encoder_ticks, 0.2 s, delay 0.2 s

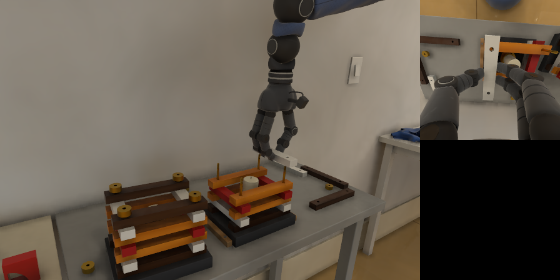R joints 123 50 -123 125 -73 12 88, 623 -294 193, 0 -1 -100, 29 96 0, 20, tips 0 -22 176, 15 21 178, -15 20 178. Torso joints 631. Base. Camera 261 379 456, 63 -72 -31, -75 -66 2
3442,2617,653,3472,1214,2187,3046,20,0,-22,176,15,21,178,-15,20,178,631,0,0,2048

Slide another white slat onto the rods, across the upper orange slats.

3419,2612,652,3470,1225,2166,3051,5,0,-3,168,15,6,172,-15,4,172,631,0,0,2048
